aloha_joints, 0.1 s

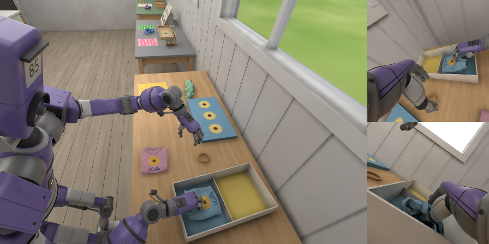R joints 43 29 -34 105 -16 -42 51, 603 -128 59, 59 6 -80, 80 8 60, 4, tips 17 32 126, 22 51 126, 9 51 127, -13 48 122. L joints 90 29 -40 88 63 -85 -3, 602 100 223, 0 0 -100, -72 69 0, 66, tips 15 -6 124, 21 -87 126, 4 -87 125, -12 -88 122. Torso joints 421. Base. Camera 458 -400 841, 16 70 -70, 98 -19 4
[1.574, 0.503, -0.703, 1.540, 1.102, -1.488, -0.048, 0.69, 0.015, -0.006, 0.124, 0.021, -0.087, 0.126, 0.004, -0.087, 0.125, -0.012, -0.088, 0.122, 0.753, 0.499, -0.597, 1.840, -0.278, -0.737, 0.883, 0.04, 0.017, 0.032, 0.126, 0.022, 0.051, 0.126, 0.009, 0.051, 0.127, -0.013, 0.048, 0.122, 0.421, 0.000, 0.000, 0.000]

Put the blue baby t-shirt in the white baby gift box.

[1.574, 0.503, -0.703, 1.539, 1.102, -1.488, -0.049, 0.69, 0.015, -0.006, 0.124, 0.021, -0.087, 0.126, 0.004, -0.087, 0.125, -0.012, -0.087, 0.122, 0.794, 0.516, -0.621, 1.842, -0.191, -0.800, 0.846, 0.00, 0.017, 0.048, 0.121, 0.020, 0.050, 0.125, 0.005, 0.052, 0.124, -0.013, 0.055, 0.122, 0.421, 0.000, 0.000, 0.000]
